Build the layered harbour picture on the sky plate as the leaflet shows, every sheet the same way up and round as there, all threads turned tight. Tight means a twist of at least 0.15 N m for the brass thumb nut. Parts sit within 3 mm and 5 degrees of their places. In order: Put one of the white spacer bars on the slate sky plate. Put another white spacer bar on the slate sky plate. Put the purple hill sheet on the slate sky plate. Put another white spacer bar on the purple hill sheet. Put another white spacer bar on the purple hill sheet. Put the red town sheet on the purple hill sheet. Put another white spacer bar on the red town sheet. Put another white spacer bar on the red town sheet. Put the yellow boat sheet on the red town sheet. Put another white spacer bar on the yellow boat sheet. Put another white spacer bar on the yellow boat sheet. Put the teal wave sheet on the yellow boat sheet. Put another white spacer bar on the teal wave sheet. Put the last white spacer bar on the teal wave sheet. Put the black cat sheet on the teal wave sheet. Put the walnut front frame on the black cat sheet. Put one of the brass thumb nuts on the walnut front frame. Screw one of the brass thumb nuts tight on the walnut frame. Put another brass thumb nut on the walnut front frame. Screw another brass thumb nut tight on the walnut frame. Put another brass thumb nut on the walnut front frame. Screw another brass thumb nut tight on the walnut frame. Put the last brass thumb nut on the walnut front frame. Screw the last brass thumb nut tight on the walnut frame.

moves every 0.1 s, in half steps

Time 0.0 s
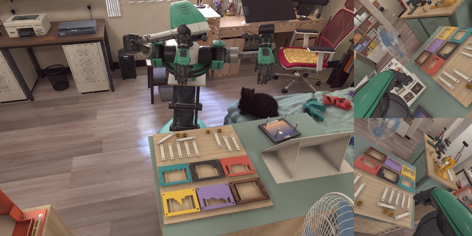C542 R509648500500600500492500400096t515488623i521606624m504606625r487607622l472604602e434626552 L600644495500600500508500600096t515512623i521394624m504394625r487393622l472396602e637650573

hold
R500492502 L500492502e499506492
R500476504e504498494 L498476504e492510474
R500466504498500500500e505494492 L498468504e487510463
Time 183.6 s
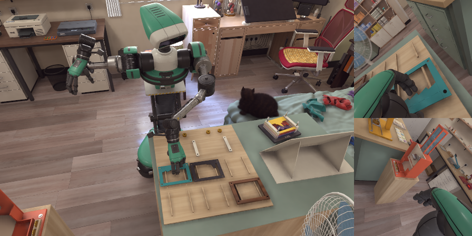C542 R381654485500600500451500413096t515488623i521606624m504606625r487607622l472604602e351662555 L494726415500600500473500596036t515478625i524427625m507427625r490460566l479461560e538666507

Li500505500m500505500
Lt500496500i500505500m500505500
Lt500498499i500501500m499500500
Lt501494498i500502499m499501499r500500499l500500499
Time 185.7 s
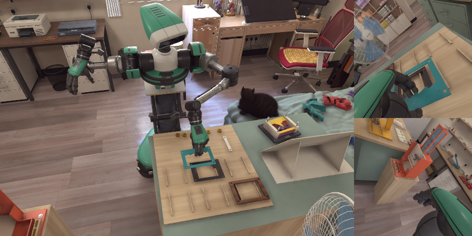C542 R381654485500600500451500413096t515488623i521606624m504606625r487607622l472604602e351663555 L525709431500600499469501595028t514474624i524429626m507432625r490457556l478458551e573656519

L619472560502496500500e592490576
L619472560502496500500e582492580
L619472560502496500500e574494585
L619474562502496500500e567496589
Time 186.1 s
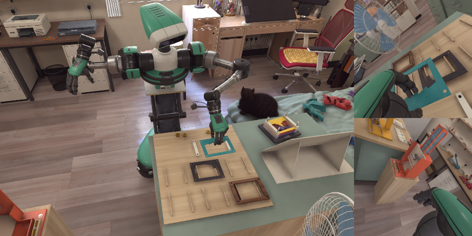C542 R381654485500600500451500413096t515488623i521606624m504606625r487607622l472604602e351662555 L549703443500600499467501594028t514474624i524429626m507432625r490457556l478458551e591655536

L619476560502496500500e559498594
L619478560502496500500
L619486562502496500500
L619490562502496500500
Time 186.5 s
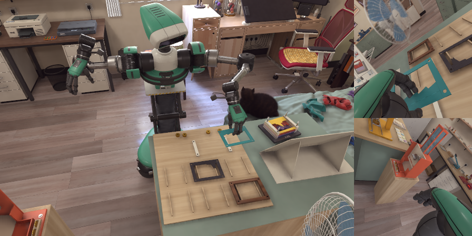C542 R381654485500600500451500413096t515488623i521606624m504606625r487607622l472604602e351662555 L573699456500600499464501593028t514474624i524429626m507432625r490457556l478458551e602655556

L621496559502496500500
L621498559500494500500
L621500559500494500500
L619500560
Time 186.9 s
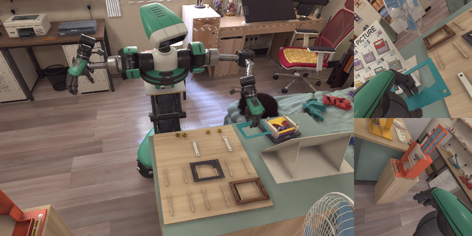C542 R381654485500600500451500413096t515488623i521606624m504606625r487607622l472604602e351662555 L598699468500600499461501592028t514474624i524429626m507432625r490457556l478458551e606658574

L619500560502496500500
L619500560500494500500
L619500560500494500500
L619500562
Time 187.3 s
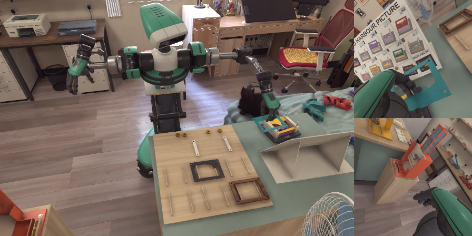C542 R381654485500600500451500413096t515488623i521606624m504606625r487607622l472604602e351662555 L623699481500600500458500591028t514474624i524429626m507432625r490457556l478458551e606659587

L610500556500496500500
L600500551
L575506537500496500500
L544516521
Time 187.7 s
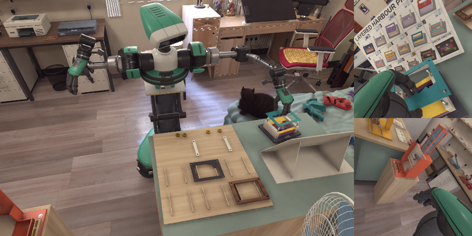C542 R381654485500600500451500413096t515488623i521606624m504606625r487607622l472604602e351662555 L644699492500600500455500590028t514474624i524429626m507432625r490457556l478458551e605659593

L517518509
L504510502500500498500
hold
hold
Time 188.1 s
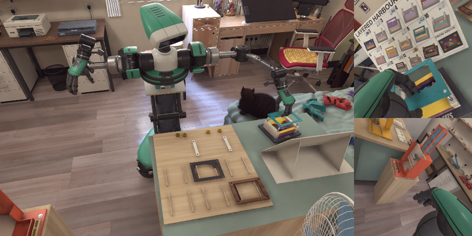C542 R381654485500600500451500413096t515488623i521606624m504606625r487607622l472604602e351662555 L646702493500600500455500589028t514474624i524429626m507432625r490457556l478458551e605659593

hold
hold
hold
L498500500
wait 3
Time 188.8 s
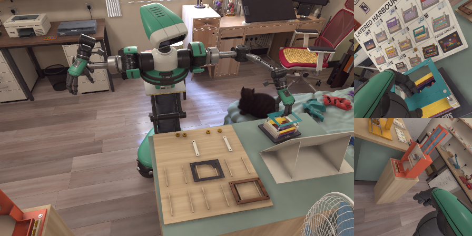C542 R381654485500600500451500413096t515488623i521606624m504606625r487607622l472604602e351662555 L646702493500600500455500589028t514474624i524429626m507432625r490457556l478458551e605659593

L500502502498498500500
L502506506496496502500
L503508508496496502500t502489497i499508498
L503508508496496502500
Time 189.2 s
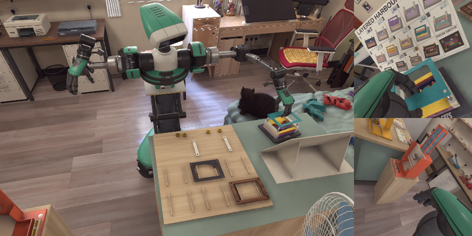C542 R381654485500600500451500413096t515488623i521606624m504606625r487607622l472604602e351662555 L646703494499600498453502588028t515474624i524430626m507432625r490457556l478458551e605659595

L500504506
hold
hold
hold
L500504500500500498500
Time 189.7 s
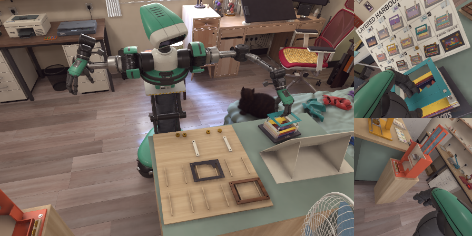C542 R381654485500600500451500413096t515488623i521606624m504606625r487607622l472604602e351662555 L646704494499600497452502588028t515474624i523430625m507432625r490457556l478458551e605659596

L500508500
L500512500500500498500
L500512500
L500512500
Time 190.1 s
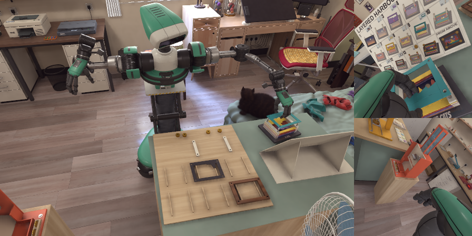C542 R381654485500600500451500413096t515488623i521606624m504606625r487607622l472604602e351662555 L646706494500600497452503588028t515474624i523430625m507432625r490457556l478458551e605659596

L500510500
hold
hold
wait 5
L502500502
